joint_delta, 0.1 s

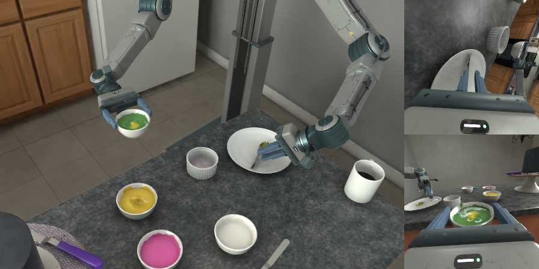R joints 47 -19 22 85 -62 69, 720 216 85, 17 98 -2, 98 -17 0, 101. L joints -1 58 74 108 -73 3, 502 550 46, 34 -66 -67, 31 -59 75, 14. Torso joints 891. Camera 1218 954 815, -55 -50 -67, -71 70 7

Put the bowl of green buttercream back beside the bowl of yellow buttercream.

R501501498502499499491 L530504561433484566540
